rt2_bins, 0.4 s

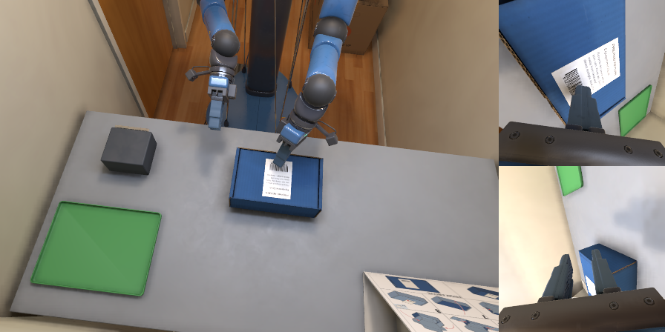R 593 -119 140, 91 -2 -42, -42 1 -91, 30. L 663 68 108, 45 -27 -85, 73 -44 53, 0. Base. Camera 1047 -11 896, -41 0 -91, -11 99 5

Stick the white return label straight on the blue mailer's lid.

0 128 128 128 128 128 128 173 117 172 153 128 128 128 174 128 128 128
